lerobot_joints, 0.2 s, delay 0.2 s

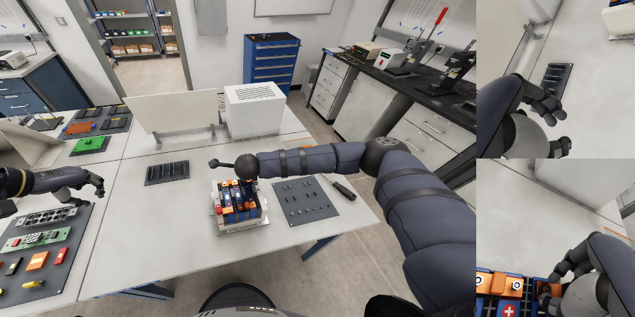R joints 77 25 -101 107 37 -86 103, 521 -54 130, 1 -1 -100, 98 -22 1, 7, tips 17 31 124, 16 61 126, 6 45 63, -10 42 56, -22 42 51. L joints 110 104 -112 121 97 -56 -21, 392 400 243, -1 0 -100, -82 57 0, 19, tips 15 -30 124, 24 -64 125, 7 -64 125, -10 -40 66, -22 -39 60. Torso joints 865. Base. Camera 129 -4 675, 67 -4 -74, -5 -100 0
{"right_j1.pos": 77.0, "right_j2.pos": 24.5, "right_j3.pos": -100.7, "right_j4.pos": 106.9, "right_j5.pos": 36.7, "right_j6.pos": -85.7, "right_j7.pos": 102.7, "right_grip.pos": 8, "right_thumb_x.pos": 17.2, "right_thumb_y.pos": 30.8, "right_thumb_z.pos": 124.0, "right_index_x.pos": 15.9, "right_index_y.pos": 61.0, "right_index_z.pos": 125.5, "right_middle_x.pos": 6.5, "right_middle_y.pos": 45.4, "right_middle_z.pos": 63.0, "right_ring_x.pos": -10.5, "right_ring_y.pos": 42.5, "right_ring_z.pos": 55.9, "right_little_x.pos": -22.0, "right_little_y.pos": 41.8, "right_little_z.pos": 51.0, "left_j1.pos": 110.2, "left_j2.pos": 103.8, "left_j3.pos": -112.0, "left_j4.pos": 121.0, "left_j5.pos": 97.2, "left_j6.pos": -55.6, "left_j7.pos": -20.6, "left_grip.pos": 20, "left_thumb_x.pos": 15.1, "left_thumb_y.pos": -29.8, "left_thumb_z.pos": 124.1, "left_index_x.pos": 23.7, "left_index_y.pos": -63.7, "left_index_z.pos": 125.5, "left_middle_x.pos": 6.7, "left_middle_y.pos": -63.7, "left_middle_z.pos": 125.0, "left_ring_x.pos": -10.3, "left_ring_y.pos": -40.2, "left_ring_z.pos": 65.7, "left_little_x.pos": -21.7, "left_little_y.pos": -38.7, "left_little_z.pos": 59.8, "t1.pos": 865.3, "forward.pos": 0.0, "left.pos": 0.0, "turn_left.pos": 0.0}

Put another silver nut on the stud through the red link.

{"right_j1.pos": 78.9, "right_j2.pos": 28.8, "right_j3.pos": -99.0, "right_j4.pos": 112.1, "right_j5.pos": 38.4, "right_j6.pos": -88.0, "right_j7.pos": 101.9, "right_grip.pos": 9, "right_thumb_x.pos": 15.3, "right_thumb_y.pos": 29.7, "right_thumb_z.pos": 124.0, "right_index_x.pos": 15.1, "right_index_y.pos": 63.1, "right_index_z.pos": 125.5, "right_middle_x.pos": 6.5, "right_middle_y.pos": 44.1, "right_middle_z.pos": 72.0, "right_ring_x.pos": -10.3, "right_ring_y.pos": 40.2, "right_ring_z.pos": 61.9, "right_little_x.pos": -21.0, "right_little_y.pos": 39.1, "right_little_z.pos": 57.8, "left_j1.pos": 110.2, "left_j2.pos": 103.8, "left_j3.pos": -112.0, "left_j4.pos": 121.1, "left_j5.pos": 97.1, "left_j6.pos": -55.6, "left_j7.pos": -20.5, "left_grip.pos": 20, "left_thumb_x.pos": 15.3, "left_thumb_y.pos": -29.8, "left_thumb_z.pos": 124.1, "left_index_x.pos": 23.8, "left_index_y.pos": -63.7, "left_index_z.pos": 124.9, "left_middle_x.pos": 6.6, "left_middle_y.pos": -62.9, "left_middle_z.pos": 125.0, "left_ring_x.pos": -10.3, "left_ring_y.pos": -40.1, "left_ring_z.pos": 65.6, "left_little_x.pos": -21.4, "left_little_y.pos": -38.6, "left_little_z.pos": 59.9, "t1.pos": 865.3, "forward.pos": 0.1, "left.pos": 0.0, "turn_left.pos": 0.0}
